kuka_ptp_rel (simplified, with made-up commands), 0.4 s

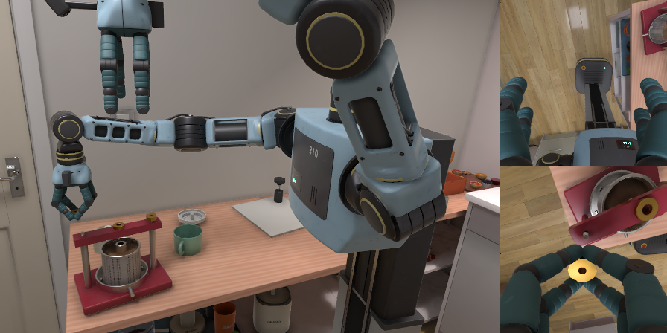R joints 80 23 -63 47 67 -100 -156, 628 -246 1068, 0 1 -100, -100 9 0, 0, tips 19 -8 129, 19 6 129, -19 6 129, -19 -8 129. L joints 154 10 -134 57 -27 109 -58, 458 123 1414, 0 0 -100, 0 -100 0, 112, tips 19 66 131, 19 -66 131, -19 -66 131, -19 66 131. Torso joints 791. Base. Camera 423 655 1490, -25 -91 -32, -97 24 5

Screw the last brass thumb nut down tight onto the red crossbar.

R: PTP_REL {A1 -3.23, A2 1.12, A3 -0.89, A4 0.06, A5 -0.71, A6 3.35, A7 -7.30}
L: PTP_REL {A1 -0.15, A2 -0.05, A3 -0.03, A4 -0.20, A5 -0.04, A6 0.03, A7 -0.10}
